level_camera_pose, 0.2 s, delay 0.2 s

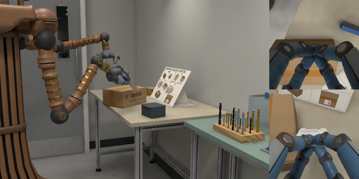R -56 263 2002, 66 53 53, 18 58 -80, 3, tips 0 -11 178, 11 0 179, 0 11 179, -12 0 179. L -216 229 2380, 11 99 -10, -8 11 99, 6, tips 0 13 178, 12 0 177, 0 -12 177, -12 0 177. Base. Camera 467, 0 16 99, 100 0 0
R486566751566553553518558420003t500500500i500500500m500500500r500500500 L446557845511599490492511599006t500500500i500500500m500500500r500500500 B500500500

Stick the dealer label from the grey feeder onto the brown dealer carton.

R482562765561558554520556419000t500505497i491500495m500491495r508500495 L447558844514598488493513599002t500499499i498500499m500502499r502500499
